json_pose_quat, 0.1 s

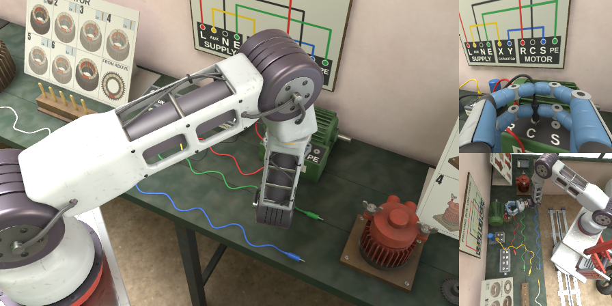R 787 212 137, 60 80 -2, 80 -60 0, 0, tips 18 -7 131, 18 5 131, -18 10 129, -18 -11 129. Base. Camera 344 -444 965, 25 60 -76, 91 -41 -2
{"arm": {"position": [0.787, 0.212, 0.137], "rotation": [0.312, -0.639, -0.321, -0.626], "gripper": 0.000, "thumb": [0.018, -0.007, 0.131], "index": [0.018, 0.005, 0.131], "middle": [-0.018, 0.010, 0.129], "ring": [-0.018, -0.011, 0.129]}, "base": [0.000, 0.000, 0.000]}

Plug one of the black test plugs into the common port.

{"arm": {"position": [0.796, 0.226, 0.133], "rotation": [0.316, -0.636, -0.310, -0.632], "thumb": [0.018, 0.010, 0.117], "index": [0.018, -0.021, 0.109], "middle": [-0.018, -0.014, 0.111], "ring": [-0.018, 0.013, 0.112]}}
